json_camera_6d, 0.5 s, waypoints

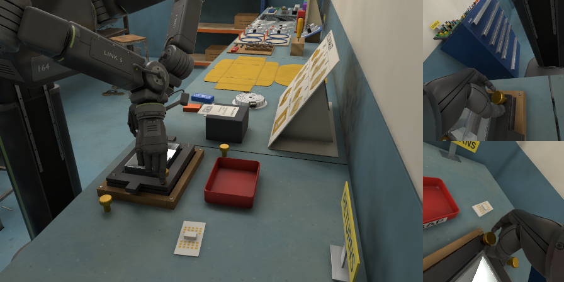R -108 68 720, 0 88 48, 16 48 -86, 18, tips 10 19 104, 13 63 105, 5 36 63, -9 34 56, -18 33 50. L -180 -26 893, 1 88 47, 90 -21 37, 21, tips 12 -16 104, 13 -63 106, 6 -36 63, -8 -34 56, -18 -32 50. Base. Camera 473, -1 -88 -47
{"right": {"position": [-0.108, 0.068, 0.720], "rotation": [0.987, -0.081, 0.140, 0.162, 0.476, -0.865], "gripper": 0.018, "thumb": [0.010, 0.019, 0.104], "index": [0.013, 0.063, 0.105], "middle": [0.005, 0.036, 0.063], "ring": [-0.009, 0.034, 0.056], "little": [-0.018, 0.033, 0.050]}, "left": {"position": [-0.180, -0.026, 0.893], "rotation": [-0.426, -0.422, 0.800, 0.905, -0.208, 0.372], "gripper": 0.021, "thumb": [0.012, -0.016, 0.104], "index": [0.013, -0.063, 0.106], "middle": [0.006, -0.036, 0.063], "ring": [-0.008, -0.034, 0.056], "little": [-0.018, -0.032, 0.050]}, "base": [0.000, 0.000, 0.000]}

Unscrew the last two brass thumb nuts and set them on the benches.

{"right": {"position": [-0.107, 0.066, 0.720], "rotation": [1.000, -0.011, 0.010, 0.014, 0.474, -0.881], "gripper": 0.022, "thumb": [0.012, 0.015, 0.105], "index": [0.013, 0.063, 0.105], "middle": [0.005, 0.037, 0.062], "ring": [-0.009, 0.034, 0.056], "little": [-0.017, 0.033, 0.050]}, "left": {"position": [-0.180, -0.027, 0.893], "rotation": [-0.294, -0.449, 0.844, 0.956, -0.146, 0.255], "gripper": 0.022, "thumb": [0.013, -0.016, 0.104], "index": [0.013, -0.063, 0.106], "middle": [0.006, -0.036, 0.063], "ring": [-0.008, -0.034, 0.055], "little": [-0.018, -0.032, 0.050]}, "base": [0.000, 0.000, 0.000]}
